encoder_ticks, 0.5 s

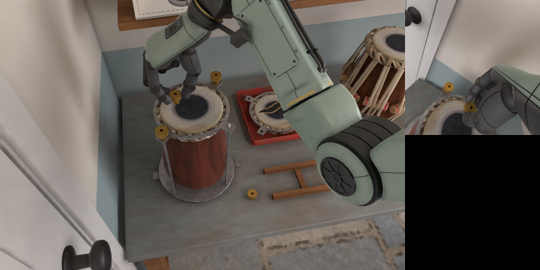R joints -32 30 90 34 -101 -53, 505 411 325, -1 -1 -100, -14 99 -1, 17, tips 20 37 148, 31 73 149, 8 73 149, -13 51 67. Torso joints 760. Base. Camera 32 329 795, 61 4 -79, 2 -100 -3
1679,2384,3074,2431,899,1440,17,20,37,148,31,73,149,8,73,149,-13,51,67,760,0,0,2048

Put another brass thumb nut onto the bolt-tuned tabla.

1676,2550,2766,2460,943,1243,2,21,53,144,29,66,147,7,65,146,-13,51,67,760,0,0,2048
